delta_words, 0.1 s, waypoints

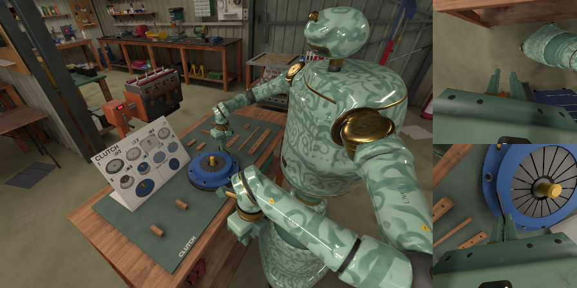R -12 644 841, -2 100 -2, -83 -3 -56, 5. L 51 542 293, 0 100 0, 78 0 62, 21. Base. Camera 750, -4 59 80, 100 7 0

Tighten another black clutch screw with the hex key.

R right 16 up 14 near 14 ccw 5 close 5 L right 0 B500500500
